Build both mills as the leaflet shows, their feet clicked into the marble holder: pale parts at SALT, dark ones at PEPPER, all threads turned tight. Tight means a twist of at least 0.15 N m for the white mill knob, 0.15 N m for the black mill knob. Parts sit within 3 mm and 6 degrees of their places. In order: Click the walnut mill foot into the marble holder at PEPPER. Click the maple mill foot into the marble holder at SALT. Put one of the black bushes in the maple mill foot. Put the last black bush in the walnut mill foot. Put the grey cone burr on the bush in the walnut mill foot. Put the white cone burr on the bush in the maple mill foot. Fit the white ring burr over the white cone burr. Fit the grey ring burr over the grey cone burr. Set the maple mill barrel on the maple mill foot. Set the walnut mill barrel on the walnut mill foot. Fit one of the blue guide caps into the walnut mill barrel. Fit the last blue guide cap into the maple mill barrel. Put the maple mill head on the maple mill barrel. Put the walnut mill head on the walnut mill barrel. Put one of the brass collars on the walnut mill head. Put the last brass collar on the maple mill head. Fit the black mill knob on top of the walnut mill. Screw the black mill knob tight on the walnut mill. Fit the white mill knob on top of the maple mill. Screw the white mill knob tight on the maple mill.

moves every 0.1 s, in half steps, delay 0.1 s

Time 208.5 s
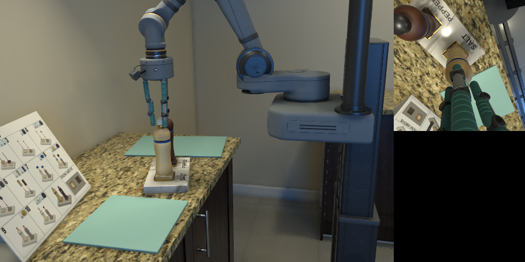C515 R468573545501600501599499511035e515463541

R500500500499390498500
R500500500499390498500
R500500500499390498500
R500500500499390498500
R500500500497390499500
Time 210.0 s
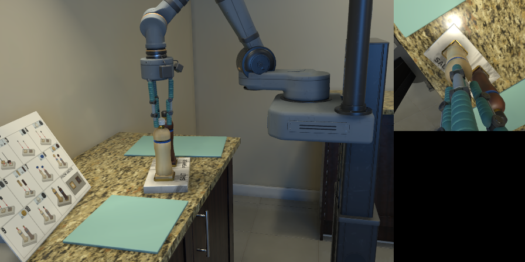C515 R469573545501600501400501491035e516464551

R498500501499396498479
R498500501500432500500
R500500500500470500500
hold
R500500500500498500500
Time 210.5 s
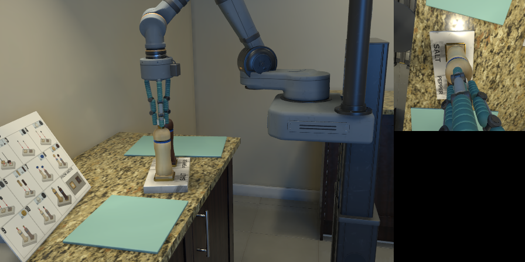C515 R469573545501600501425501434025e516465552

hold
hold
hold
hold
R500500500500546500500
R500500500500592500500
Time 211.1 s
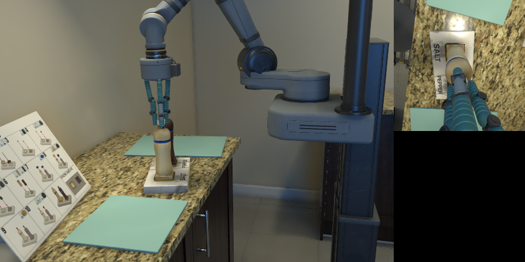C515 R469573545501600501425501434024e516465552

R500500500500610500500
R500500500501610502500
R500500500501610502500
R500500500501612502500
R500500500500612500500
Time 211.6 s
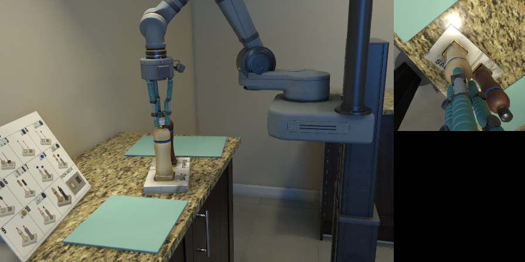C515 R469573545501600501403501523024e516464550

R500500500500610500500
R500500500501610502500
R500500500501610502500
R498500501501610502500
R498500501501610502500
